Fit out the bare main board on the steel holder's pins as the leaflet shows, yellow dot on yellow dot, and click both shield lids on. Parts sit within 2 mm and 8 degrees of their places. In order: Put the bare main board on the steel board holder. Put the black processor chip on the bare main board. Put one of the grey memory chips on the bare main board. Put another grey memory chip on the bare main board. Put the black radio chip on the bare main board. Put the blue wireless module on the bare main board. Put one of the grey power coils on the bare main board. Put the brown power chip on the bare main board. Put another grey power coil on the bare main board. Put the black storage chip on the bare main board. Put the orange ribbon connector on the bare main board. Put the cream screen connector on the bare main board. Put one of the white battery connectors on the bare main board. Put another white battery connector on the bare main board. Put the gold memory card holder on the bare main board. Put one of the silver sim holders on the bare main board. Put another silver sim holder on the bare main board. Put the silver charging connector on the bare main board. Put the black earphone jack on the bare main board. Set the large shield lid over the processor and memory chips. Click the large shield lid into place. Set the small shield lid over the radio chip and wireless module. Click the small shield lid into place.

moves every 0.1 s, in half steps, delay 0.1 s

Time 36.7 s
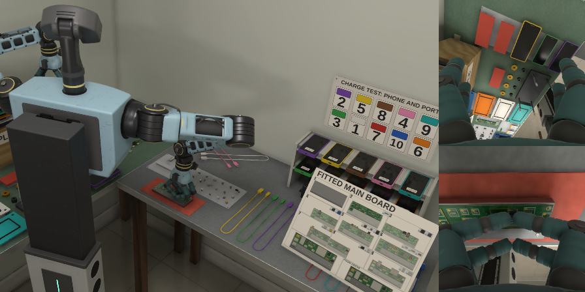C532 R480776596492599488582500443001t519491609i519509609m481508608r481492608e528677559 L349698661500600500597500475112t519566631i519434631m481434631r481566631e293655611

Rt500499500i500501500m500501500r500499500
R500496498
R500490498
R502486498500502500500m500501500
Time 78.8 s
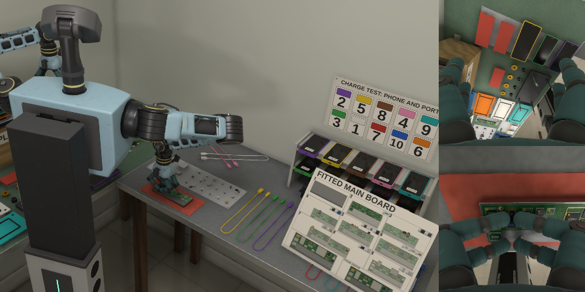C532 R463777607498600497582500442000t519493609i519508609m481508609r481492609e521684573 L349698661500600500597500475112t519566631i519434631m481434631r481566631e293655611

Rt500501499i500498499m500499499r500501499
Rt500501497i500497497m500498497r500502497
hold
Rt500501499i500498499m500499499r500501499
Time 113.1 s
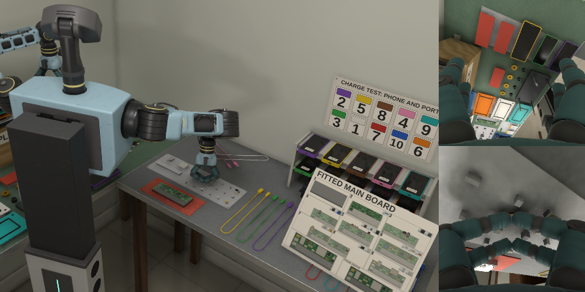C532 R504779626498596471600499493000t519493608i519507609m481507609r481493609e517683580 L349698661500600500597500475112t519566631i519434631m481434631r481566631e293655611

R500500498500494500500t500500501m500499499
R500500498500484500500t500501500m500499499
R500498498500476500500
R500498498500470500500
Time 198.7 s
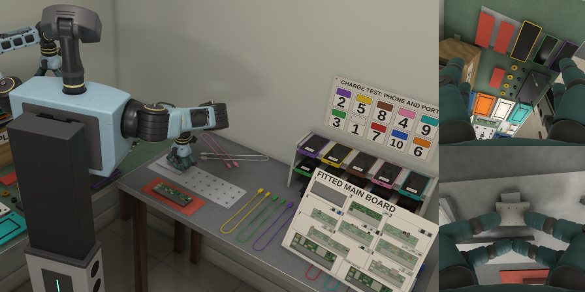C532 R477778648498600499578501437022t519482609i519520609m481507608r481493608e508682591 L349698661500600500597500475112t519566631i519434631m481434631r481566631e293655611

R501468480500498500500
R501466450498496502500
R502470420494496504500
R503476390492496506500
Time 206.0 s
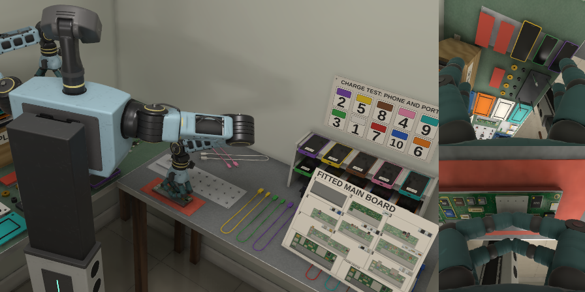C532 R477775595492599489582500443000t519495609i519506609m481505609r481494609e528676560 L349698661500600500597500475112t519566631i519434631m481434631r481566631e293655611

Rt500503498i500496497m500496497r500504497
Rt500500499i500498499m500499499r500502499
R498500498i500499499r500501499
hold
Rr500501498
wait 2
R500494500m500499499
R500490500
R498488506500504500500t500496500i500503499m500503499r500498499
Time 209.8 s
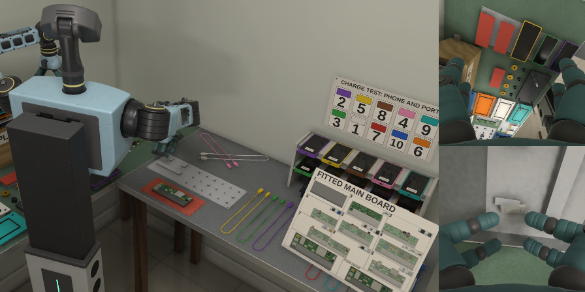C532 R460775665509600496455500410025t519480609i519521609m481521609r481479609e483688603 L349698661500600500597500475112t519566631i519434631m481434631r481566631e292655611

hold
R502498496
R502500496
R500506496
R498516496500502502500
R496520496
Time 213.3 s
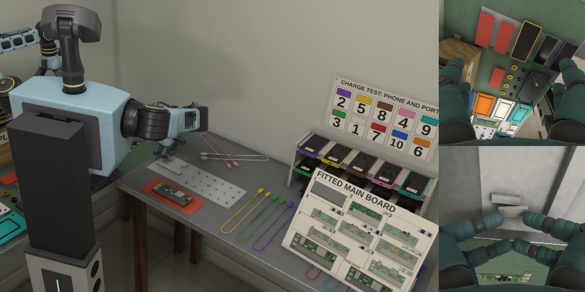C532 R459776666485599507455500411018t519484609i519519610m481507609r481493609e494690598 L349698661500600500597500475112t519566631i519434631m481434631r481566631e292655611

R498492500519500541500
R498492500519500539500
R500496500515500532500
R502496498513500526500
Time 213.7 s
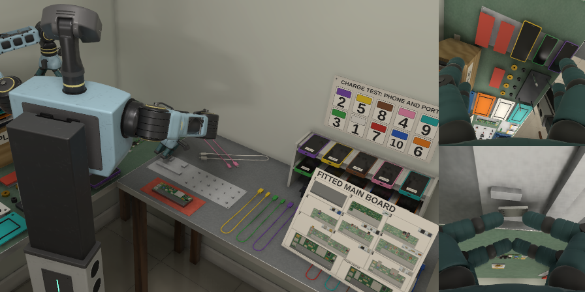C532 R458775667465592518455500411018t519484609i519519610m481507609r481493609e501693591 L349698661500600500597500475112t519566631i519434631m481434631r481566631e292655611

R502496498510500518500
R500498498508500512500
R500506498
R500512498
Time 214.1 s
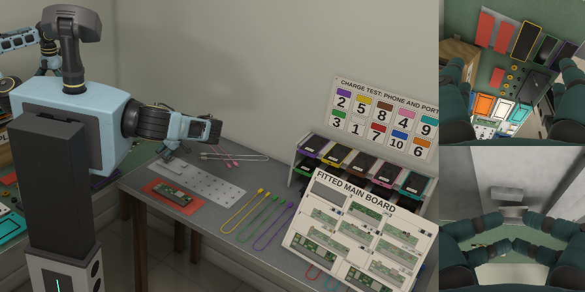C532 R458775667457588522455500411018t519484609i519519610m481507609r481493609e503695588 L349698661500600500597500475112t519566631i519434631m481434631r481566631e292655611

R500514496
R500512496
R500508496
R500506498
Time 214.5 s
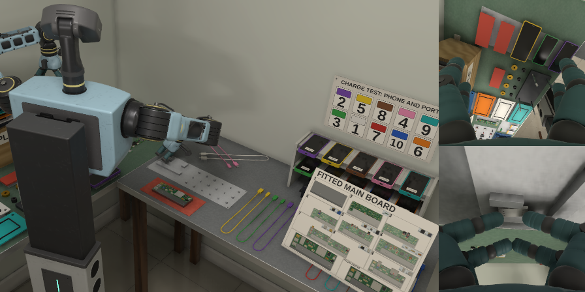C532 R457777667457587522455500411019t519484609i519519610m481507609r481493609e502696588 L349698661500600500597500475112t519566631i519434631m481434631r481566631e292655611

hold
R500502498
Rt500501500i500499500
Rt500499500i500501500m500501500r500499500
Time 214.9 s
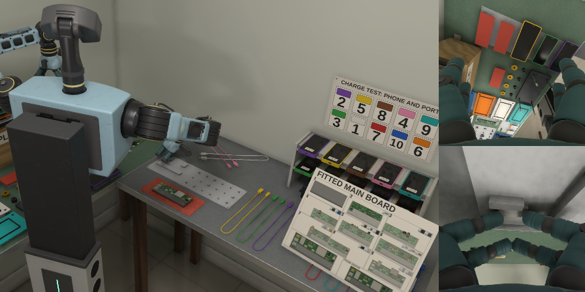C532 R457777667457587522455500411019t519484609i519519610m481507609r481493609e502697589 L349698661500600500597500475112t519566631i519434631m481434631r481566631e292655611

Rt500497500i500504500m500504500r500496500
Rt500494500i500506500m500506500r500494500
Rt500494500i500508501m500512500r500488500
Rm500511500
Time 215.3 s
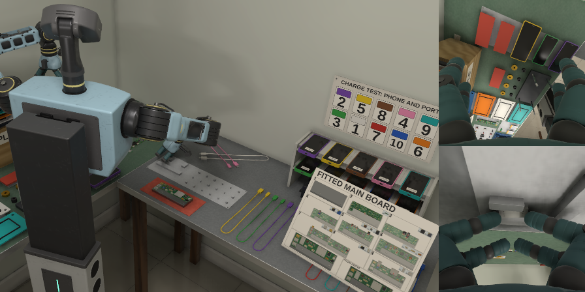C532 R457778667457588522455500411027t519479609i519523609m481513609r481487609e502697589 L349698661500600500597500475112t519566631i519434631m481434631r481566631e293655611

Ri500506500
Rr500496500
hold
Rt500501500i500499500m500499500r500500499
Rt500502499i500498499m500498499r500501499
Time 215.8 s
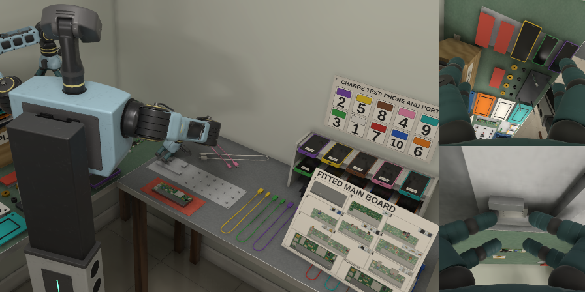C532 R457778667457588522455500411029t519479609i519524608m481519608r481480608e502697589 L349698661500600500597500475112t519566631i519434631m481434631r481566631e292655611

hold
Rr500501500
Rt500500501i500497500m500501500r500499501
R500496498t500500501i500497501m500502501
R500492496i500498501
R500486496
R502482498498500498500
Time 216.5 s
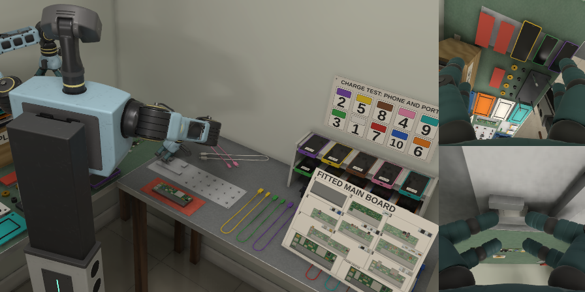C532 R457777667457587522455500411026t519479609i519521609m481521609r481480609e502696588 L349698661500600500597500475112t519566631i519434631m481434631r481566631e292655611

R502482498496500492500
R500486498492500484500
R498490498489500476500
R496496498483500470500
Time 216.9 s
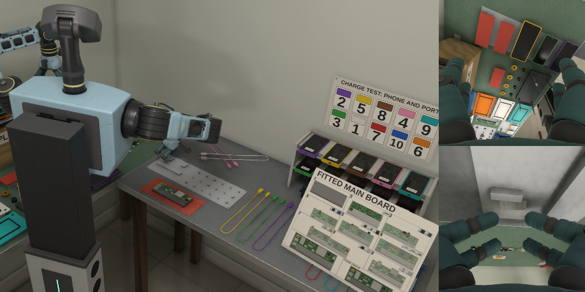C532 R458775667463591519455500411026t519479609i519521609m481521609r481480609e502693591 L349698661500600500597500475112t519566631i519434631m481434631r481566631e292655611

R498496500481500465500
R500498500483500464500
R500500500485500468500
R500500498487500472500
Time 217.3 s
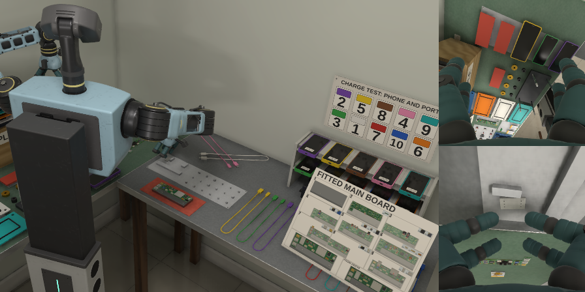C532 R458775667482598509455500411026t519479609i519521609m481521609r481480609e495690597 L349698661500600500597500475112t519566631i519434631m481434631r481566631e293655611

R500500498491500480500
R500500496494500486500
R502500498496500492500
hold
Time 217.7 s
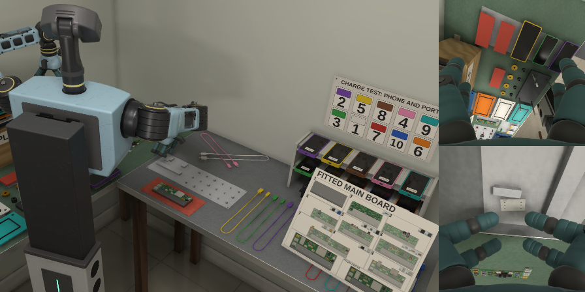C532 R458775667491600504455500411026t519479609i519521609m481521609r481480609e491689600 L349698661500600500597500475112t519566631i519434631m481434631r481566631e292655611

R502498498
hold
R500498496
hold
R502500496
R502508494
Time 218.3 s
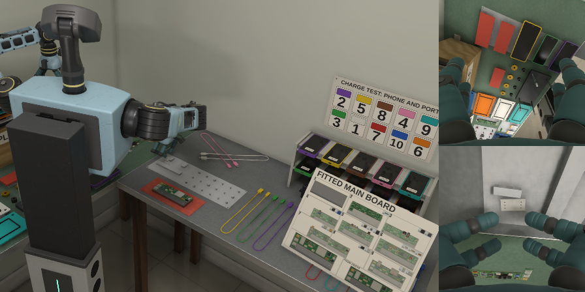C532 R458775667492600504455500411026t519479609i519521609m481521609r481480609e490689600 L349698661500600500597500475112t519566631i519434631m481434631r481566631e292655611

R502518492
R502524494
R502522496
R502516496
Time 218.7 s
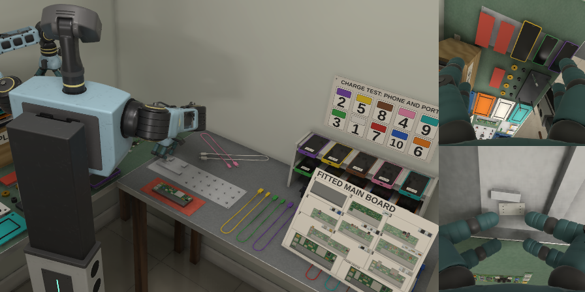C532 R458778666492600504455500411026t519479609i519521609m481521609r481480609e489691600 L349698661500600500597500475112t519566631i519434631m481434631r481566631e292655611

R502510496
hold
hold
hold
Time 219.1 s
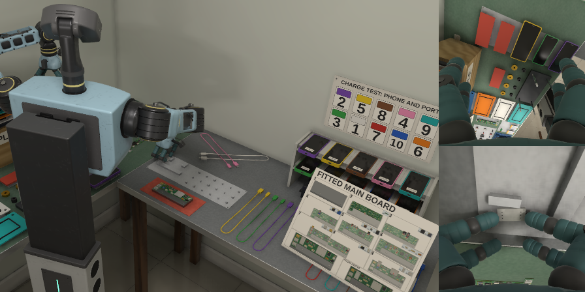C532 R458780666492600504455500411026t519479609i519521609m481521609r481480609e488692600 L349698661500600500597500475112t519566631i519434631m481434631r481566631e292655611

Rt500505500i500495500m500495500r500505500
R500500498
Rt500505500i500495500m500495500r500505500
Rt500500499i500495500m500495500r500505500
Rt500499500i500499500m500495500r500505500
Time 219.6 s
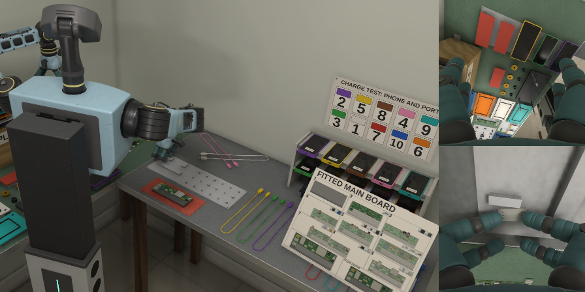C532 R458780666492600504455500411019t519483610i519518609m481516609r481484609e488692600 L349698661500600500597500475112t519566631i519434631m481434631r481566631e292655611

Rm500495500r500505500
Ri500501500m500495500r500505500
Rm500495500r500505500
Rm500495500r500505500
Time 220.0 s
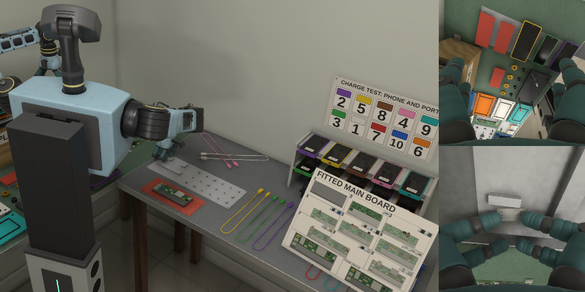C532 R458780666492600504455500411019t519482609i519517609m481511609r481490609e488692600 L349698661500600500597500475112t519566631i519434631m481434631r481566631e293655611

Rm500495500r500505500
Rt500501500i500499500m500499500r500501500
Rt500502499i500498499m500499499r500500499
Ri500497499
hold
Rr500501499
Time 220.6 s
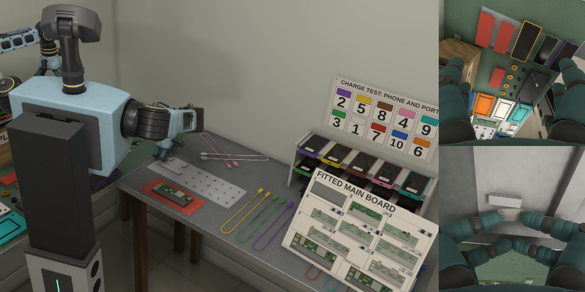C532 R458780666492600504455500411019t519483609i519517609m481507609r481493608e488692600 L349698661500600500597500475112t519566631i519434631m481434631r481566631e293655611

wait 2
R502494496
R502488496
R502476490
R503468478
R503464448500504500500
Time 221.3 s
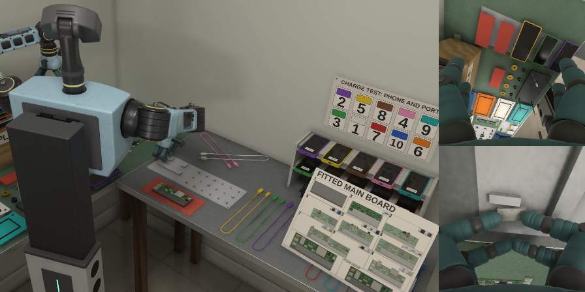C532 R458778666492600504455500411019t519483609i519517609m481507609r481493608e491690599 L349698661500600500597500475112t519566631i519434631m481434631r481566631e292655611

R506468416500508500500
R507472388500510500500e589468452
R508480370500510502500e588470444
R508484362498510502500
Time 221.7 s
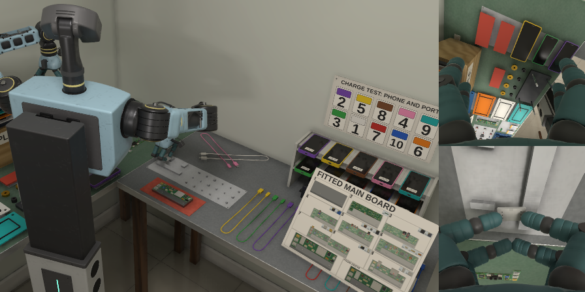C532 R459773653493600505451501413019t519483609i519517609m481507609r481493608e506685592 L349698661500600500597500475112t519566631i519434631m481434631r481566631e292655611

R508490358498510502500
R508492360496508502500
R508496366496508502500
R505500384496508500500
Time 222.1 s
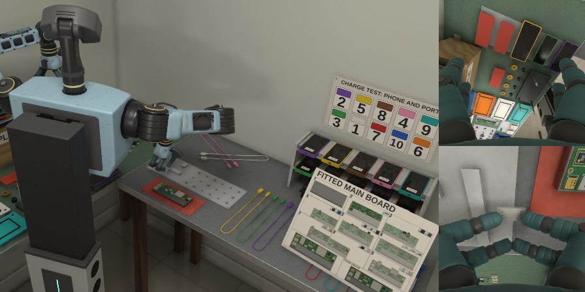C532 R460771630493600506447501415019t519483609i519517609m481507609r481493608e517682580 L349698661500600500597500475112t519566631i519434631m481434631r481566631e293655611

R505504406498508500500
R504506434
R503506456
R501502478498502500500
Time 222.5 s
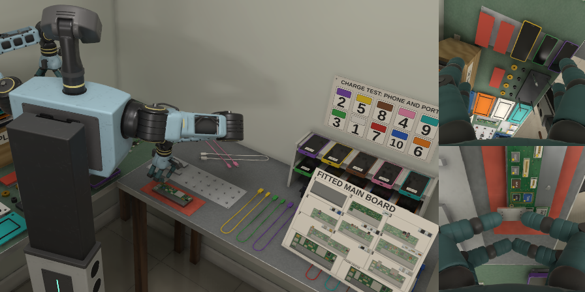C532 R461771615493600506443501418019t519483609i519517609m481507609r481493608e522683573 L349698661500600500597500475112t519566631i519434631m481434631r481566631e293655611

R500500490
hold
R500500498
hold
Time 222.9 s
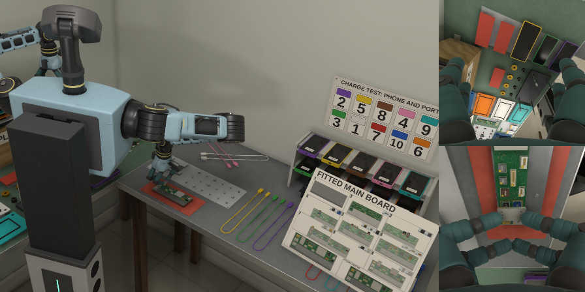C532 R461772613493600505443500418019t519483609i519517609m481507609r481493608e522683572 L349698661500600500597500475112t519566631i519434631m481434631r481566631e293655611

hold
R500508498
R500516498
R500522498
R500520498
R500516498
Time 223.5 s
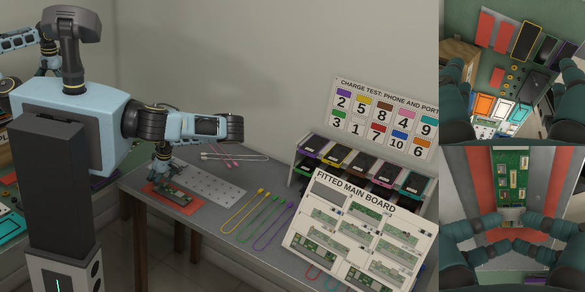C532 R461774613493600505443500418019t519483609i519517609m481507609r481493608e521684573 L349698661500600500597500475112t519566631i519434631m481434631r481566631e293655611

R500510498t500501500i500498499e496502506
R500506498i500499500e498498506
Rt500499500i500501500m500501500r500499500
Rt500496500i500504500m500504500r500496500
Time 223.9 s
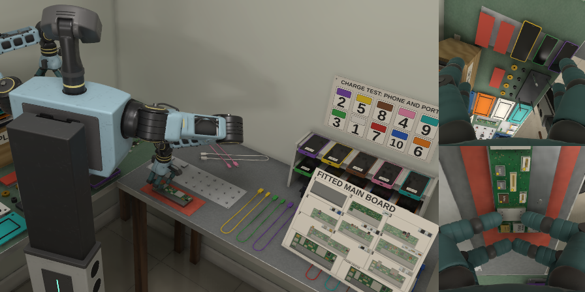C532 R461776613493600505443500418019t519483609i519517609m481507609r481493608e521684574 L349698661500600500597500475112t519566631i519434631m481434631r481566631e293655611

Rt500494500i500506500m500506500r500494500
Rt500497500i500504500m500508500r500491500
Rt500501500i500500499m500510500r500490500
Ri500498500
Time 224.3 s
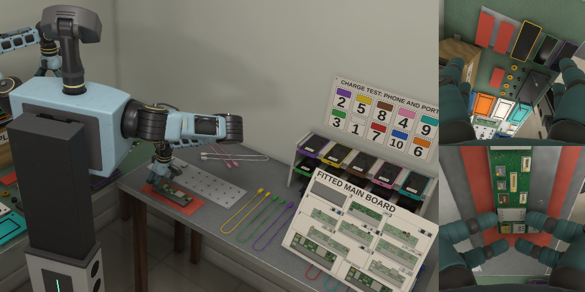C532 R461776613493600505443500418028t519478609i519522609m481513609r481486608e520684574 L349698661500600500597500475112t519566631i519434631m481434631r481566631e293655611

hold
Ri500499500
Rr500499501
hold
hold
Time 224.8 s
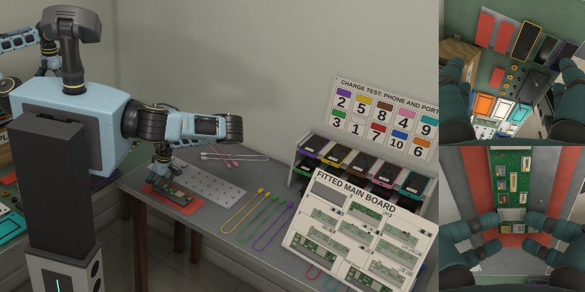C532 R461776613493600505443500418024t519480609i519520609m481520609r481480609e520684574 L349698661500600500597500475112t519566631i519434631m481434631r481566631e293655611

R500496496
R500494498
R498492500
R496494502
hold
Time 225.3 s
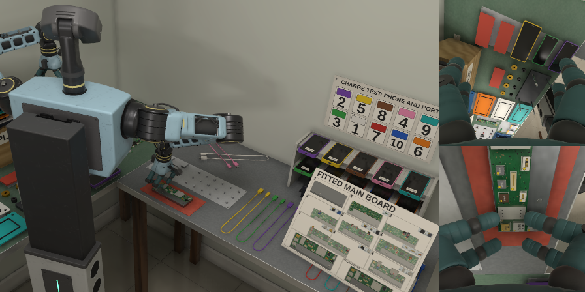C532 R460775614493600505443500418024t519480609i519520609m481520609r481480609e521684574 L349698661500600500597500475112t519566631i519434631m481434631r481566631e293655611

hold
hold
Rt500505500i500495500m500495500r500505500
hold
Rt500505500i500495500r500505500
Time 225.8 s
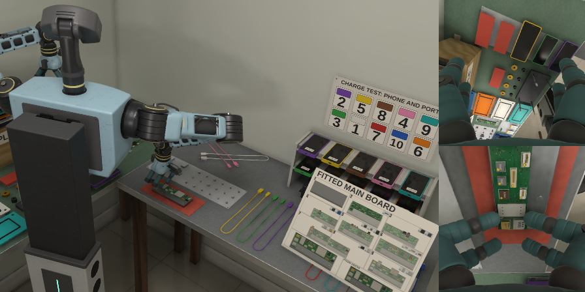C532 R460775614493600505443500418020t519482609i519518609m481518609r481481609e520684574 L349698661500600500597500475112t519566631i519434631m481434631r481566631e293655611

Rt500505500i500495500m500495500r500505500
Rt500505500i500495500m500495500r500505500
Rt500505500i500495500m500495500r500505500
Rt500505500i500495500m500495500r500505500
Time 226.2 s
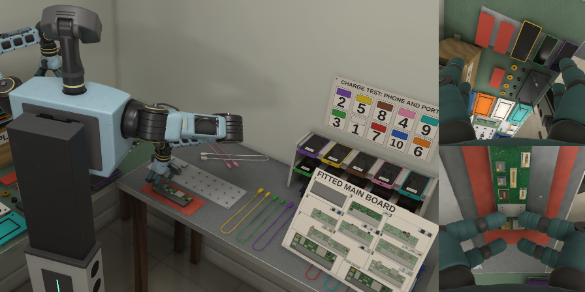C532 R460775614493600505443500418008t519489609i519512609m481512609r481487609e520684574 L349698661500600500597500475112t519566631i519434631m481434631r481566631e293655611

Rt500505500i500495500m500495500r500505500
Rt500505500i500495500m500495500r500505500
Ri500495500m500495500r500505500
Rt500502499i500497499m500498499r500503499
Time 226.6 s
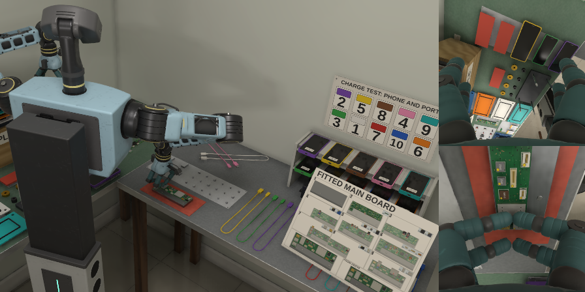C532 R460775614493600505443500418000t519494610i519508610m481507609r481493610e520684574 L349698661500600500597500475112t519566631i519434631m481434631r481566631e293655611

R500502498t500502498i500497497m500497498r500503497
R500506498t500503498i500497497r500503497
R500508498
R500508498
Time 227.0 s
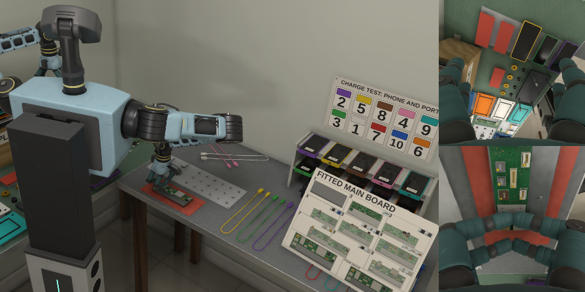C532 R460776614493600505443500418000t519495609i519507609m481506609r481494609e520684574 L349698661500600500597500475112t519566631i519434631m481434631r481566631e293655611

R500508498i500496498m500497498r500504498
R500510498t500504497i500493496m500494496r500506496
R500512498r500507495
R502512498
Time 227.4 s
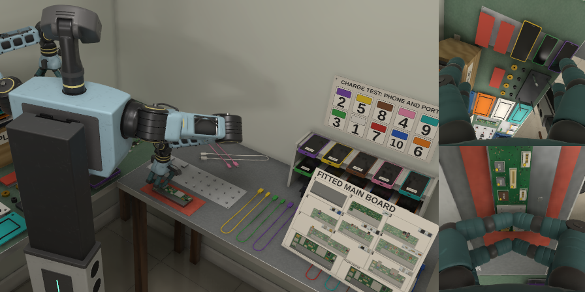C532 R460776614493600505443500418000t519495608i519506608m481506609r481494609e520685575 L349698661500600500597500475112t519566631i519434631m481434631r481566631e293655611

Rt500504498
hold
R502504498
R502498498
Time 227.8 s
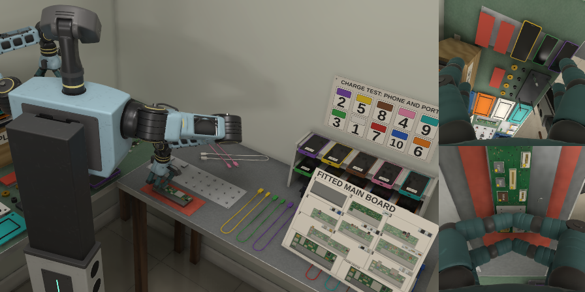C532 R460777614494600504443500418000t519495608i519506607m481506609r481494609e520685575 L349698661500600500597500475112t519566631i519434631m481434631r481566631e293655611

R502492498
R502488498
Ri500493496
R500492498m500494496
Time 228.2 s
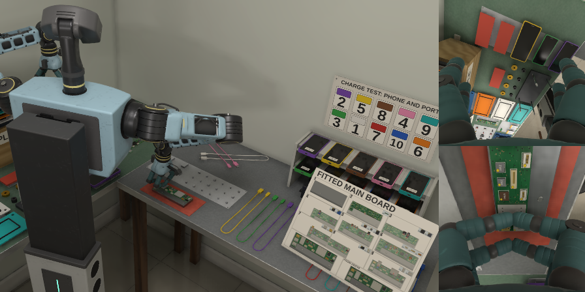C532 R460775614493600505442500418000t519495609i519506609m481506609r481494609e520684574 L349698661500600500597500475112t519566631i519434631m481434631r481566631e293655611

hold
hold
hold
R500494498
R500488498r500506496
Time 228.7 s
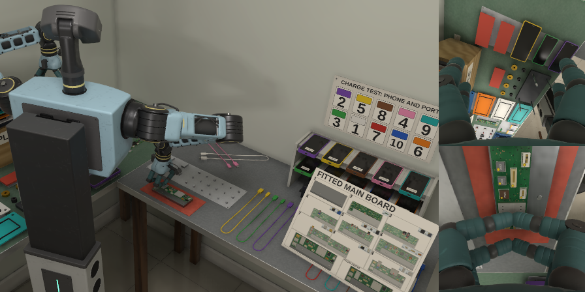C532 R460775614493600505443500418000t519495609i519506609m481506609r481494609e520684574 L349698661500600500597500475112t519566631i519434631m481434631r481566631e293655611

R500482496500496500500t500498499i500500498m500500498r500500498
R500480496500492500500t500488500i500510500m500511500r500489500
R500478496500482500500t500484500i500517500m500518500r500482500
R500478494500474500500t500484501i500516501
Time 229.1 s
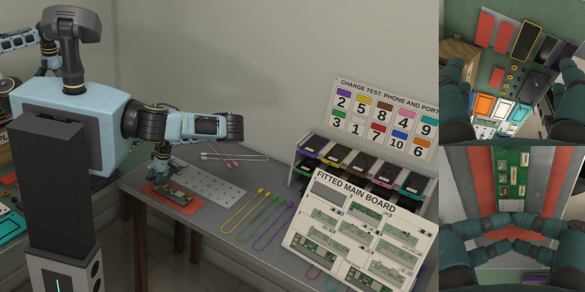C532 R460772613493600505446500416011t519486609i519513609m481513608r481487609e521683573 L349698661500600500597500475112t519566631i519434631m481434631r481566631e293655611

R500478492500464500500
R500478490500458500500e504480502
R500476488500454500500e504478502
R502476488500454500500
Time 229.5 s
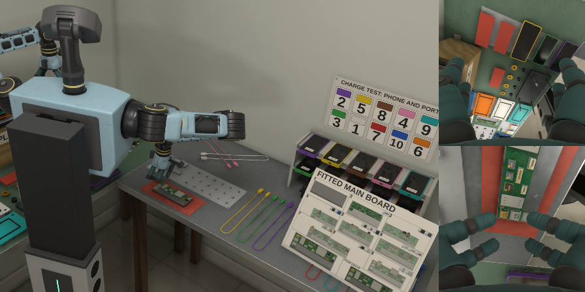C532 R460768612492600503467500406031t519476609i519524609m481524609r481476609e522680573 L349698661500600500597500475112t519566631i519434631m481434631r481566631e293655611

R502478488500454500500t500501500i500499500m500500501r500501500
R504480488500454500500i500499500
R504480488500454500500m500499500
R506482488500454500500
